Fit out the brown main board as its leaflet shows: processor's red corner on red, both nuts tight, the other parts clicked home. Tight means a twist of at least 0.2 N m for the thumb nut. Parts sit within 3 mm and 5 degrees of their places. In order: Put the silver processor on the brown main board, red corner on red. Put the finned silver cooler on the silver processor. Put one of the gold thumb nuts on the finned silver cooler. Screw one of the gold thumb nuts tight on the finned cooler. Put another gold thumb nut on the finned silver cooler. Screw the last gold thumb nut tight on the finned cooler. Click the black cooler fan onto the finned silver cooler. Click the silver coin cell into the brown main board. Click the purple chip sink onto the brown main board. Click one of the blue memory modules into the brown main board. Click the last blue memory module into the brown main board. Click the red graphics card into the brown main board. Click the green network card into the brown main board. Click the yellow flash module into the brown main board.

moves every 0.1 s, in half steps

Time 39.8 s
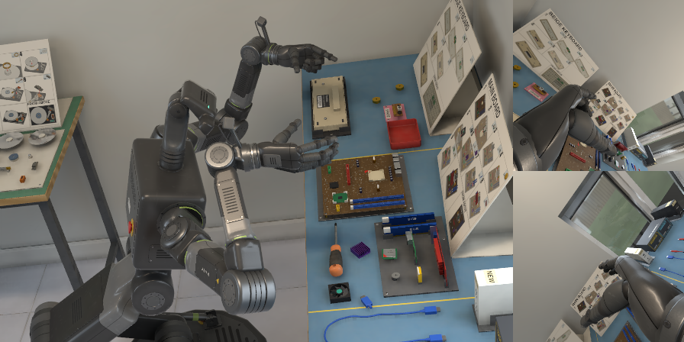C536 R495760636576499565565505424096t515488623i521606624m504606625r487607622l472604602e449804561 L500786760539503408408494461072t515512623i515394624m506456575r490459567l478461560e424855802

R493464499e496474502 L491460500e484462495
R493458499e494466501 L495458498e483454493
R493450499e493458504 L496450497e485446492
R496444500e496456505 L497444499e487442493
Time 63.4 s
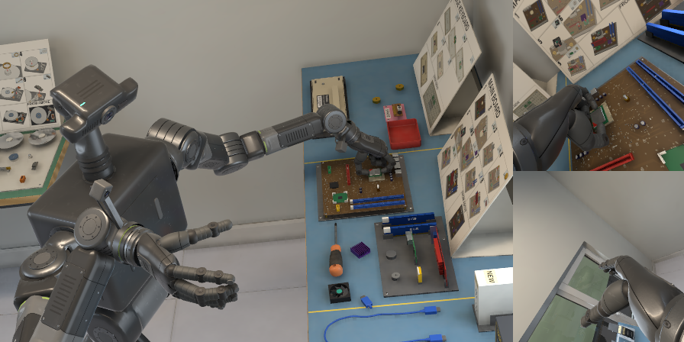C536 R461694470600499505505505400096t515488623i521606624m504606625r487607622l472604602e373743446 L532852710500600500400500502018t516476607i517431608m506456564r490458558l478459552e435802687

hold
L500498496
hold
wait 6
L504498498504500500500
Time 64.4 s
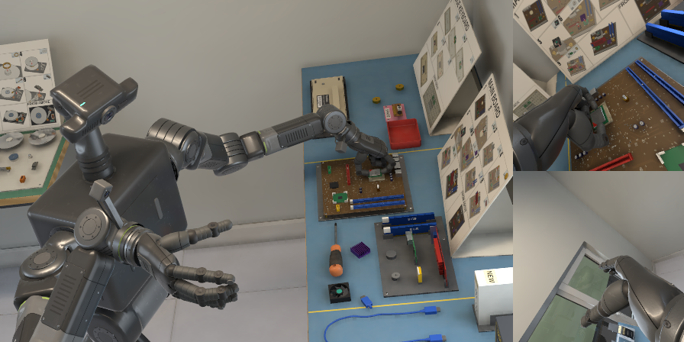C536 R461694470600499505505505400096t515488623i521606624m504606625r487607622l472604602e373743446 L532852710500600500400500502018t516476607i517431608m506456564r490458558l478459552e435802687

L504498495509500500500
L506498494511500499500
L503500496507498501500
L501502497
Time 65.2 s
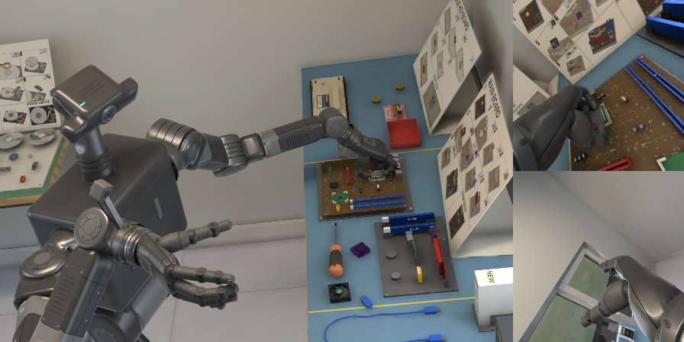C536 R461694470600499505505505400096t515488623i521606624m504606625r487607622l472604602e373743446 L533854710500600506400500501018t516476607i517431608m506456564r490458558l478459552e435803687

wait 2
Lt500499499i500503499
Lt500499500i500501500
Lt500501500i500499500
Lt500502500
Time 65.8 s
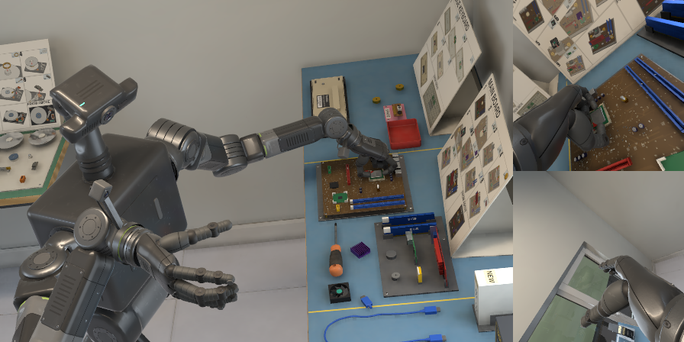C536 R461694470600499505505505400096t515488623i521606624m504606625r487607622l472604602e373743446 L533854710500600506400500501019t516477607i517431607m506456564r490458558l478459552e435803687

Lt500503500i500498500
Lt500503500i500497500
Lt498505500i499493500m500500502r500500501l500500501
L502500499t500503500i499493501m500501505r500501504
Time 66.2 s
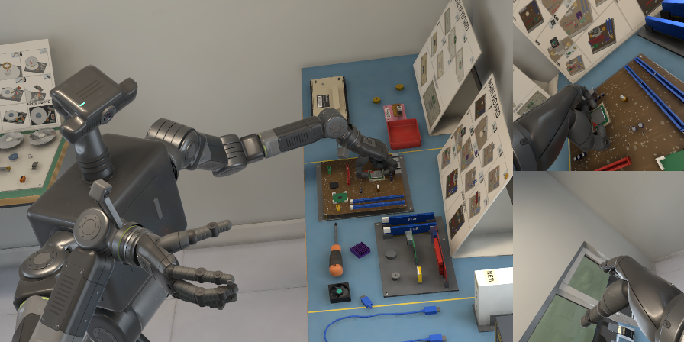C536 R461694470600499505505505400096t515488623i521606624m504606625r487607622l472604602e373743446 L532854710500600506400500501025t515481607i517427607m506456566r490458558l478459553e435803687

Li499493501m500500506l501501505
Lm500500506r500500504
L504498498i499495501m500500504r500499503l500500503
L504488498m500500503r500500502l500500502
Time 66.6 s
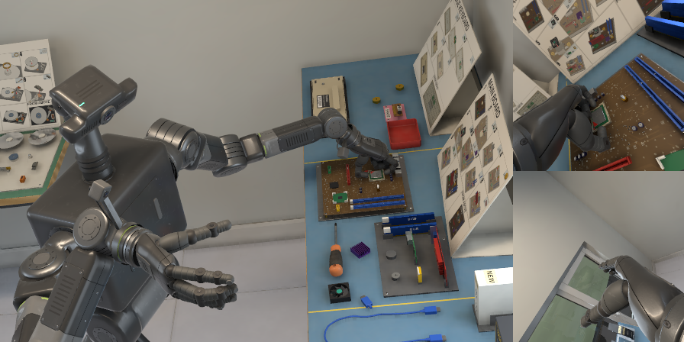C536 R461694470600499505505505400096t515488623i521606624m504606625r487607622l472604602e373743446 L532854710500600506400500501027t516482607i516424607m506456572r490459563l479460557e435803687

L504474498r500500502l500500502
L502458499i500499500m500500501l500501502
L499448498i500503500r500501501
L499454498r500501501
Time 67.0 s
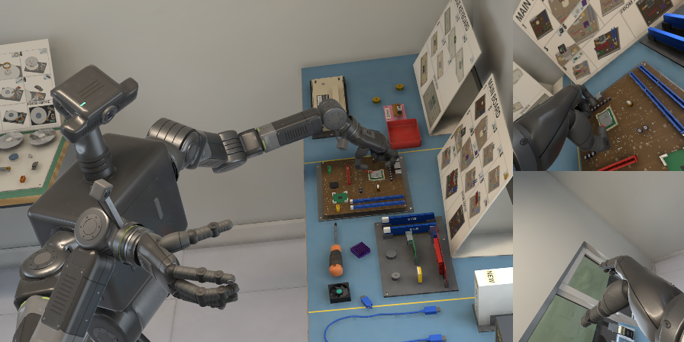C536 R461694470600499505505505400096t515488623i521606624m504606625r487607622l472604602e373743446 L533845710500600506400500501028t516482607i516423608m506456574r490459565l478461559e434801689

L501468497
L501484497
hold
hold
L502498499
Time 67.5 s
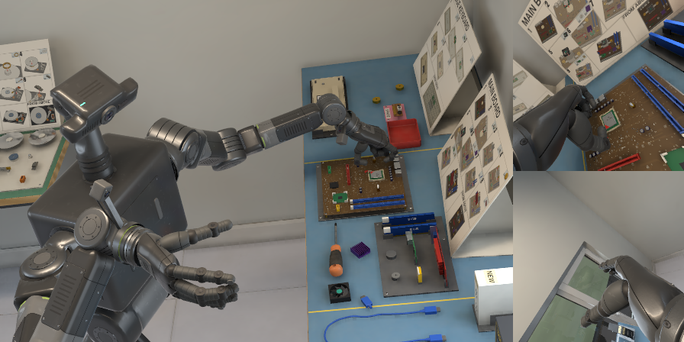C536 R461694470600499505505505400096t515488623i521606624m504606625r487607622l472604602e373743446 L533843710500600506400500501027t516482607i516424608m506456574r490460566l478461559e434800690

hold
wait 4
Lt500500501i500499502m500500501
Lt501504508i500493510m500499512
Lt502514515i502482516m499486535
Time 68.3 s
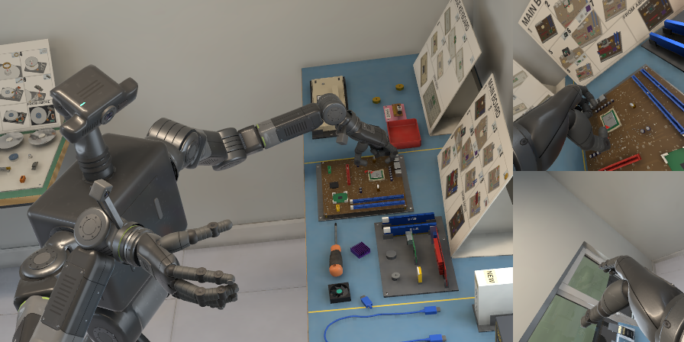C536 R461694470600499505505505400096t515488623i521606624m504606625r487607622l472604602e373743446 L533843710500600506400500501033t517485612i516418616m506456583r490460566l478461559e434800690

Lt499523515i505476513m499463546
Lt500524508i507481505m501443535
Lt499515501i506492500m501454515
Lt498507499i503497500m501473502
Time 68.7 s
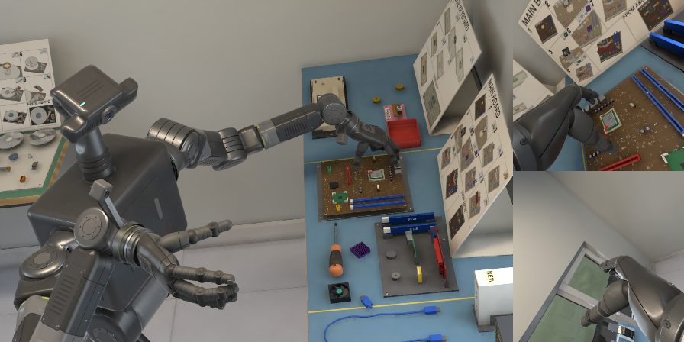C536 R461694470600499505505505400096t515488623i521606624m504606625r487607622l472604602e373743446 L533843710500600506400500501096t517510624i523395625m506400626r490460566l478461559e434800690

hold
hold
hold
L500486491t500495502i500506501m500505500
L497476481500500496500t500489502i500511501m500511500
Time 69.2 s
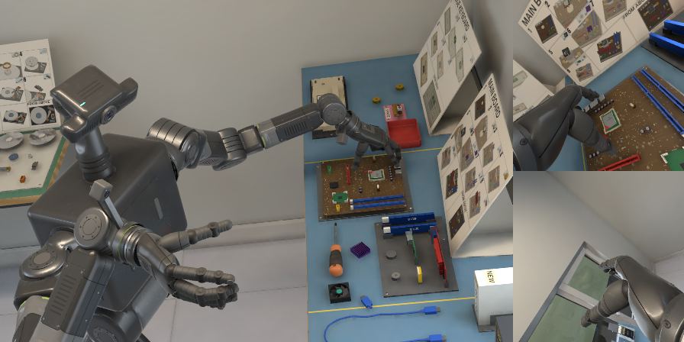C536 R461694470600499505505505400096t515488623i521606624m504606625r487607622l472604602e373743446 L533843710500600506400500501096t515512623i523396625m506394626r490460566l478461559e434800690

L494468460498502488500t500489501i500510500m500511500
L492468439495502482500t500489500i500506499m500510500
L491468416492500477500t500500501i500495500m500500499
L490470401490500473500t500498500i500498501m500501500r500500498l501499498
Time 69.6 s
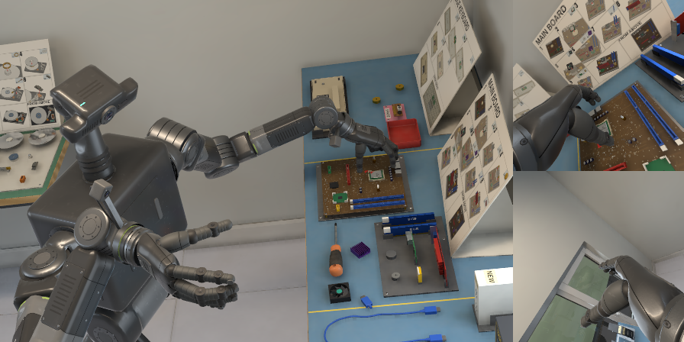C536 R461694470600499505505505400096t515488623i521606624m504606625r487607622l472604602e373743446 L532836698512599503401512502077t515498626i523406626m506407625r490460566l478461559e427805687

L487476391493502474500t500505498i500502499m500503500r500500501l501500500
L489478390494502476500t500497498i500504499m500504500r500500501
L490482389494502481500t500501499i501500499
L492484388493500483500t500498500i500502500
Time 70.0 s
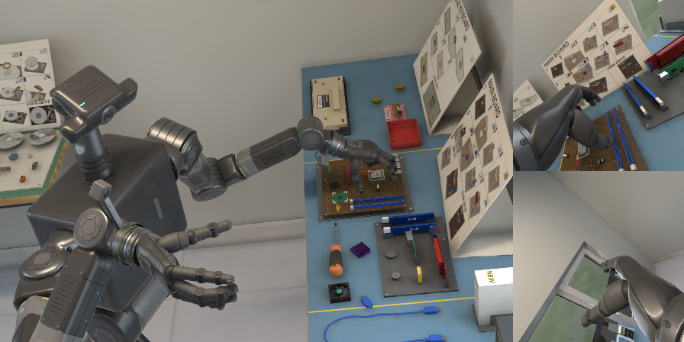C536 R461694469600499505505505400096t515488623i521606624m504606625r487607622l472604602e373743446 L530831675529596498404529502076t515499625i523407625m506410625r490460566l479461559e419815677

L492488388495500487500t500498500i500502500m500502500
L491490391496502488500t500493500i500504500m500504500r500500498l500500498
L493488390497502490500t500498500i500501500m500499500r499500500l500500501
L491490391t500497500i500502500m500501500l499500500
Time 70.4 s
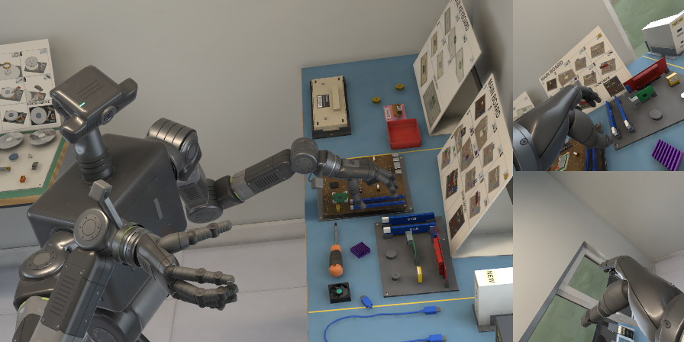C536 R461694469600499505505505400096t515488623i521606624m504606625r487607622l472604602e373743446 L528829652537593495407537501069t515495625i524410625m506412625r490460565l479461559e416823664

L493490390498500496500t500502500i500499500m500498500r500500501l500500501
L493492390
L494492387e512520434
L493494390e516512455
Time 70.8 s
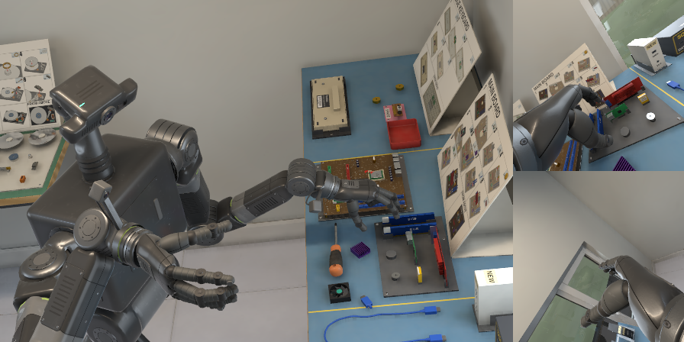C536 R461694469600499505505505400096t515488623i521606624m504606625r487607622l472604602e373743446 L526827629539592494408539500072t515497625i524410626m506410625r490460566l479461559e418828650

L493494390e522506472
L493496390e529504478
L493494390e533502473
L493498390500502500500e540500476
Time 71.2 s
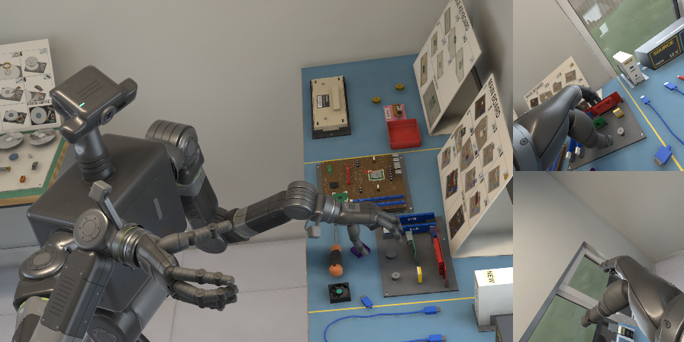C536 R461694469600499505505505400096t515488623i521606624m504606625r487607622l472604602e373743446 L525826606539592495408539500072t515497625i524410626m506410625r490460566l479461559e424829644

L493498390e548498479
L494500392e554496473
L493498390499500503500e555494459
L493500390500500504500e563488457
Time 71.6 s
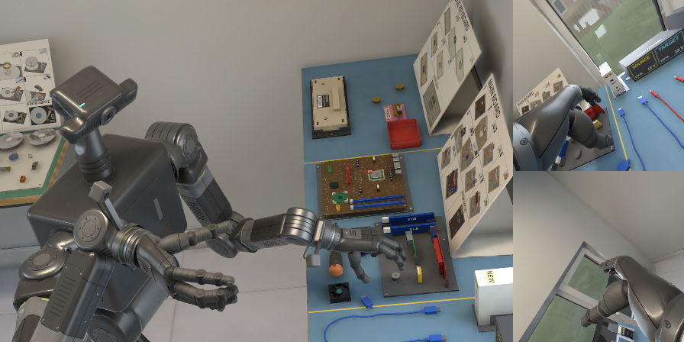C536 R461695469600499505505505400096t515488623i521606624m504606625r487607622l472604602e373743446 L523826584538592495408538501072t515497625i524410626m506410625r490460566l479461559e434828637

L493500390501502506500e575480457
L494502392500502509500e583474455
L496502391499500512500e585466447
L496504391501500515500e583458439
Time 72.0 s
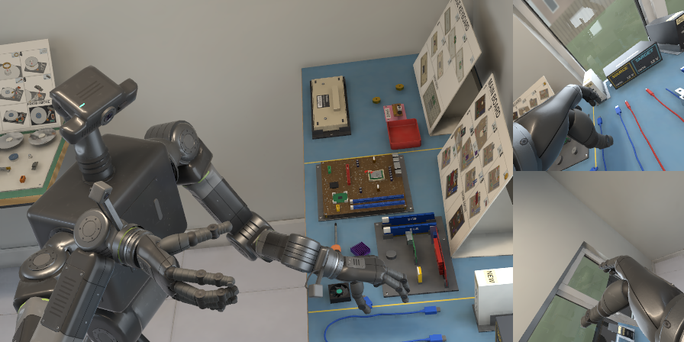C536 R461695469600499505505505400096t515488623i521606624m504606625r487607622l472604602e373743446 L521826560533594496406533501072t515497625i524410626m506410625r490460566l479461559e451823627

L495504394502502517500e574454431
L495506394503502519500e549458414
L494508392502500521500e524462396
L494512392502500524500e513458393
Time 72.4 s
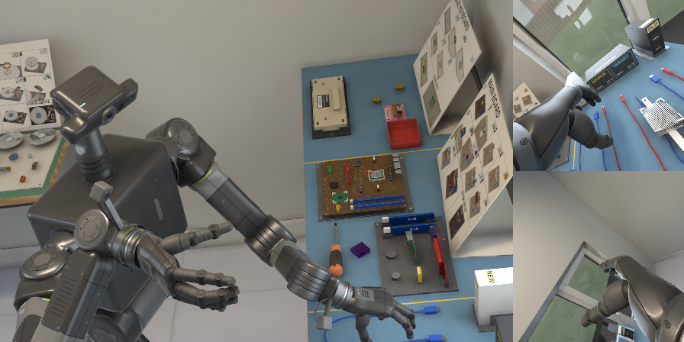C536 R461695469600499505505505400096t515488623i521606624m504606625r487607622l472604602e373743446 L520828538520598498402521502072t515497625i524410626m506410625r490460566l479461559e461814609

L494518396501502527500e524446405
L496522404501502527500e535432422
L499528426502502521500e535436443
L499532448500500513500e525452462
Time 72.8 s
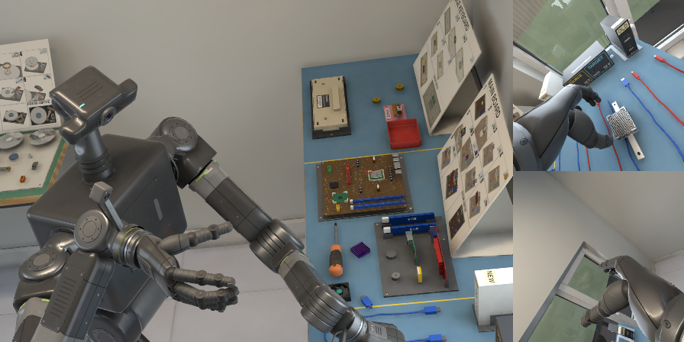C536 R461695469600499505505505400096t515488623i521606624m504606625r487607622l472604602e373743446 L518833518503600501400503503072t515497625i524410626m506410625r490460566l479461559e467802592

L498530476e512476484
L499522494e506490499
L499512503e507496505
L499506503e507496505
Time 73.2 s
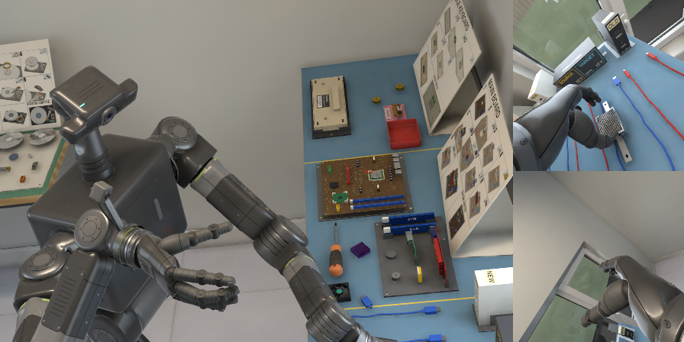C536 R461695469600499505505505400096t515488623i521606624m504606625r487607622l472604602e373743446 L518839514500600500400500503072t515497625i524410626m506410625r490460566l479461559e469798591

hold
hold
hold
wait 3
L498498505
